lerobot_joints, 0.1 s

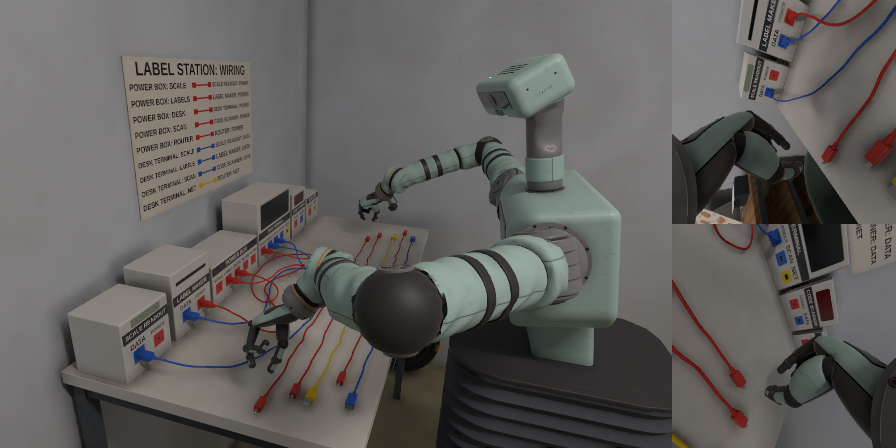R joints 42 101 -48 107 65 -57 53, 504 -525 88, 0 -43 -90, 100 0 0, 12, tips 13 22 104, 13 57 106, 5 36 62. L joints 84 80 -84 125 71 -96 95, 506 313 88, 0 44 -90, -100 1 0, 12, tips 13 -22 104, 13 -56 105, 5 -37 62. Torso joints 190. Base. Camera 222 880 574, 26 -91 -34, -96 -29 4
{"right_j1.pos": 41.9, "right_j2.pos": 100.6, "right_j3.pos": -47.5, "right_j4.pos": 107.4, "right_j5.pos": 64.7, "right_j6.pos": -56.9, "right_j7.pos": 52.7, "right_grip.pos": 15, "right_thumb_x.pos": 13.1, "right_thumb_y.pos": 22.2, "right_thumb_z.pos": 104.5, "right_index_x.pos": 13.3, "right_index_y.pos": 56.8, "right_index_z.pos": 105.8, "right_middle_x.pos": 5.1, "right_middle_y.pos": 36.2, "right_middle_z.pos": 62.4, "left_j1.pos": 84.2, "left_j2.pos": 79.8, "left_j3.pos": -83.5, "left_j4.pos": 125.1, "left_j5.pos": 70.7, "left_j6.pos": -95.6, "left_j7.pos": 94.9, "left_grip.pos": 15, "left_thumb_x.pos": 13.2, "left_thumb_y.pos": -22.2, "left_thumb_z.pos": 104.3, "left_index_x.pos": 12.9, "left_index_y.pos": -56.4, "left_index_z.pos": 105.0, "left_middle_x.pos": 5.5, "left_middle_y.pos": -37.0, "left_middle_z.pos": 62.1, "t1.pos": 189.6, "forward.pos": 0.0, "left.pos": 0.0, "turn_left.pos": 0.0}

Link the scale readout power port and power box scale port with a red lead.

{"right_j1.pos": 41.7, "right_j2.pos": 100.9, "right_j3.pos": -47.5, "right_j4.pos": 107.6, "right_j5.pos": 64.7, "right_j6.pos": -56.7, "right_j7.pos": 52.9, "right_grip.pos": 15, "right_thumb_x.pos": 13.0, "right_thumb_y.pos": 22.3, "right_thumb_z.pos": 104.5, "right_index_x.pos": 13.3, "right_index_y.pos": 56.5, "right_index_z.pos": 105.8, "right_middle_x.pos": 4.8, "right_middle_y.pos": 36.1, "right_middle_z.pos": 62.0, "left_j1.pos": 84.3, "left_j2.pos": 79.9, "left_j3.pos": -83.5, "left_j4.pos": 125.3, "left_j5.pos": 70.8, "left_j6.pos": -95.7, "left_j7.pos": 95.1, "left_grip.pos": 15, "left_thumb_x.pos": 13.9, "left_thumb_y.pos": -21.6, "left_thumb_z.pos": 104.3, "left_index_x.pos": 12.7, "left_index_y.pos": -56.2, "left_index_z.pos": 104.9, "left_middle_x.pos": 5.4, "left_middle_y.pos": -37.3, "left_middle_z.pos": 61.7, "t1.pos": 189.5, "forward.pos": 0.0, "left.pos": 0.0, "turn_left.pos": 0.0}
